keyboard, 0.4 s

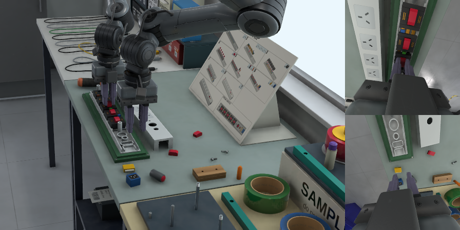R -62 666 1273, 0 100 0, 94 0 34, 25. L -163 726 1551, 0 100 0, -94 0 -34, 13. Base. Camera 786, 2 44 90, 100 -5 0

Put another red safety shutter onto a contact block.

L> f6 x13
